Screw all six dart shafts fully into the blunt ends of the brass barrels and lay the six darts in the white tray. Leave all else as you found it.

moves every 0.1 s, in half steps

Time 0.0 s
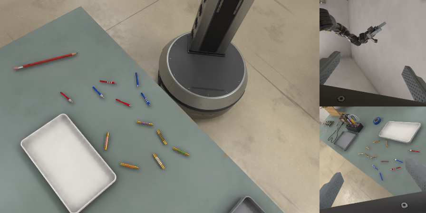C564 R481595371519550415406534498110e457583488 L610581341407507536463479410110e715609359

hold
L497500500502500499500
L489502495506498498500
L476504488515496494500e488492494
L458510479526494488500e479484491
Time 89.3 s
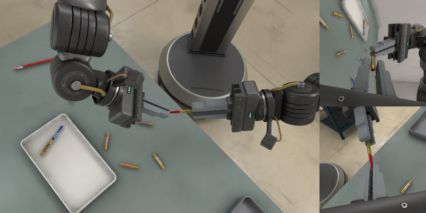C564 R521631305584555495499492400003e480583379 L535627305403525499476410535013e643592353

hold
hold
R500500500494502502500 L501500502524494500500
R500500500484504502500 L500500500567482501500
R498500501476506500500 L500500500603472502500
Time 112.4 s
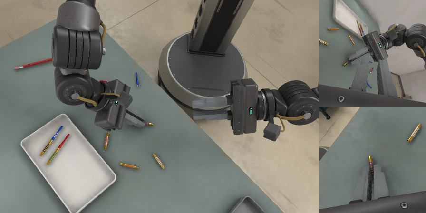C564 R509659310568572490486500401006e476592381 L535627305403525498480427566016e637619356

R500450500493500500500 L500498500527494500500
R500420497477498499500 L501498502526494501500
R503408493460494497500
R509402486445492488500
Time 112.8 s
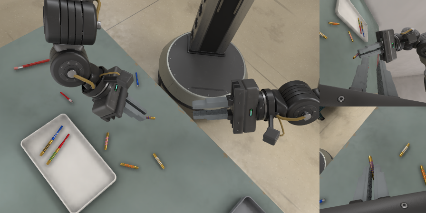C564 R509644309569569479488483402006e470588388 L535627305403525498478419554016e637618356

R518408480439492480500
R541426482441490473500
R564442486447488472500
R574462493465490479500
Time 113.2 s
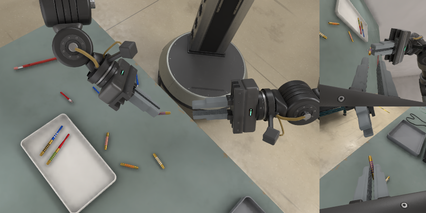C564 R518631305581546463489450414006e461594399 L535627305403525498478419554016e637618356

R562476497481496487500
R540488501
hold
hold
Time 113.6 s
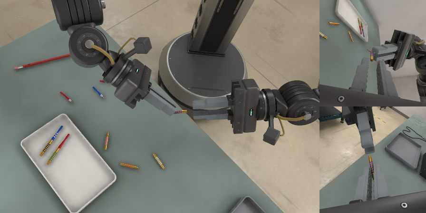C564 R525628305583541461487446417006e460597400 L535627305403525498478419555016e637618356

hold
R500500500 L500500500
R506498501
R513496501
R523492501502500499500
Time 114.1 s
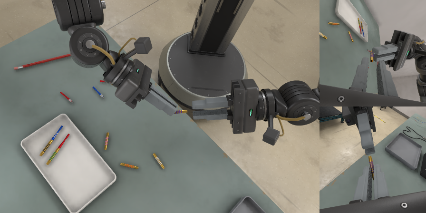C564 R525628305583541461487447416006e461597400 L535627305403525498478419555016e637618356

R528490502500502497500
R528490502500502497500
R523492501500502497500
R517494500
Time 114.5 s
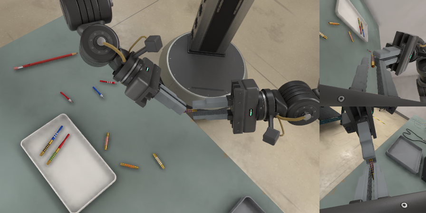C564 R530627306583540461486447416006e461598399 L535627305403525498478419555016e637618356

R513498501
hold
hold
hold
